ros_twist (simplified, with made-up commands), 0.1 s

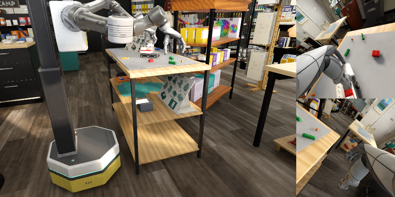R 609 -341 991, 0 0 -100, 100 -1 0, 81, tips 11 2 134, 25 100 136, 6 100 135, -11 100 131. L 656 181 983, 0 -1 -100, -78 63 0, 25, tips 15 -21 123, 17 -77 124, 7 -48 68, -11 -47 60. Base. Camera 84 -1389 1167, 30 87 -38, 94 -33 -2

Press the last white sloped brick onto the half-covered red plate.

right_twist: {linear: {x: 0.000, y: 0.003, z: 0.001}, angular: {x: 0.00, y: 0.00, z: 0.00}}
right_gripper: {position: 0.081}
right_thumb: {thumb_x: 0.000, thumb_y: 0.000, thumb_z: 0.000}
right_index: {index_x: 0.000, index_y: 0.000, index_z: 0.000}
right_middle: {middle_x: 0.000, middle_y: 0.000, middle_z: 0.000}
right_ring: {ring_x: 0.000, ring_y: 0.000, ring_z: 0.000}
left_twist: {linear: {x: 0.009, y: 0.145, z: -0.001}, angular: {x: 0.00, y: 0.00, z: 0.00}}
left_gripper: {position: 0.010}
left_thumb: {thumb_x: 0.000, thumb_y: 0.000, thumb_z: 0.000}
left_index: {index_x: 0.000, index_y: 0.000, index_z: 0.000}
left_middle: {middle_x: 0.000, middle_y: 0.000, middle_z: 0.000}
left_ring: {ring_x: 0.000, ring_y: 0.000, ring_z: 0.000}
cmd_vel: {linear: {x: 0.000, y: 0.000}, angular: {z: 0.00}}
